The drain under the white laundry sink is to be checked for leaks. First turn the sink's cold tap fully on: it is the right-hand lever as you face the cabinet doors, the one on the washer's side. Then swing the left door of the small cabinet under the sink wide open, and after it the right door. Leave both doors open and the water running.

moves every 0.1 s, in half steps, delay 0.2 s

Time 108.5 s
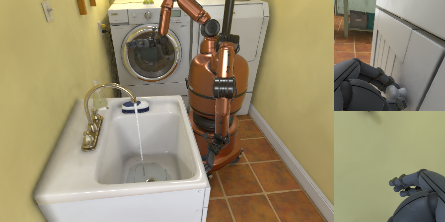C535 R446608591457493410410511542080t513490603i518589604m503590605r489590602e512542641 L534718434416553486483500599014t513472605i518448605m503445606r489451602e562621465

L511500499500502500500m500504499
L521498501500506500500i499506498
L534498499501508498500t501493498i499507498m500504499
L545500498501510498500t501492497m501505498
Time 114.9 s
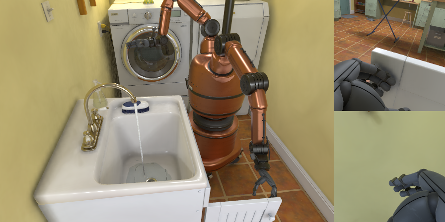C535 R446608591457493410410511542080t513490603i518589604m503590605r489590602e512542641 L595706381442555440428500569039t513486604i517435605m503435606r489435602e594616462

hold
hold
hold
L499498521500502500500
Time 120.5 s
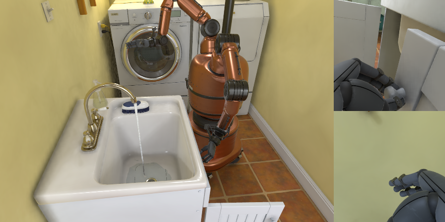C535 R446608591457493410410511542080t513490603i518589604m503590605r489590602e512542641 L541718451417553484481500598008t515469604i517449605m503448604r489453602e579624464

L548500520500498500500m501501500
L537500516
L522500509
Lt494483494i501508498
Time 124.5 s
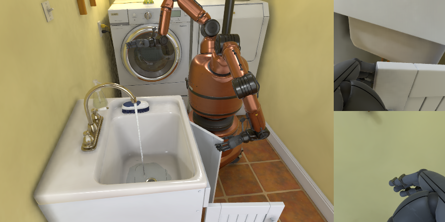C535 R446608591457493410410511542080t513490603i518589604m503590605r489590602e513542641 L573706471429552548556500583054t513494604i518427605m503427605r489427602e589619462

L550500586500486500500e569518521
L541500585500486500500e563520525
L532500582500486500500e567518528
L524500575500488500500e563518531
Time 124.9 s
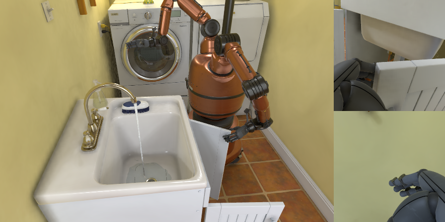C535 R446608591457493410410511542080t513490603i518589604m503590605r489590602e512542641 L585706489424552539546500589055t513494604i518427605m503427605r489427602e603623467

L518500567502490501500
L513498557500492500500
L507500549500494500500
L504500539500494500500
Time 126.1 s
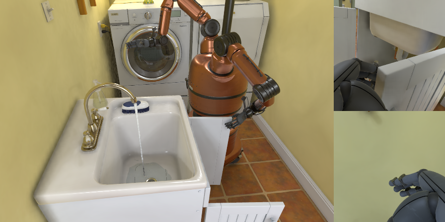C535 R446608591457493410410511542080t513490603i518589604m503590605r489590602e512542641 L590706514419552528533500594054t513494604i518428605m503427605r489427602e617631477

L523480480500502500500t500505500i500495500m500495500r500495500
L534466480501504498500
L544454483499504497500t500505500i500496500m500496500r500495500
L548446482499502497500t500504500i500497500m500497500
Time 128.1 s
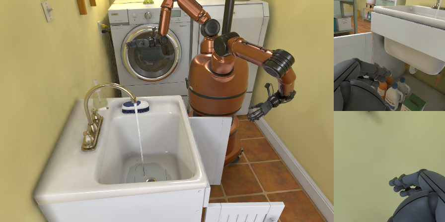C535 R446608591457493410410511542080t513490603i518589604m503590605r489590602e512542641 L611673491424557530536500593081t512507604i518414605m503414606r489413603e618594468

hold
hold
hold
hold
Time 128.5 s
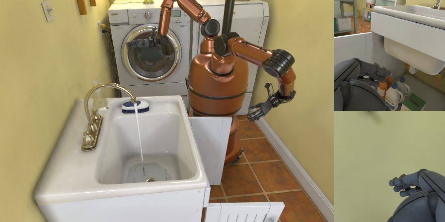C535 R446608591457493410410511542080t513490603i518589604m503590605r489590602e512542641 L611673491424557530536500593081t512507604i518414605m503414606r489413603e618594468

hold
hold
hold
hold
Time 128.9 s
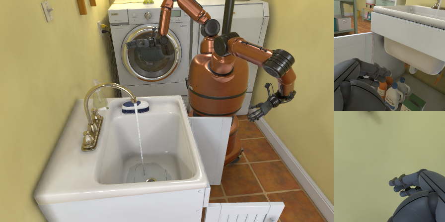C535 R446608591457493410410511542080t513490603i518589604m503590605r489590602e512542641 L611673491424557530536500593081t512507604i518414605m503414606r489413603e618594468

done
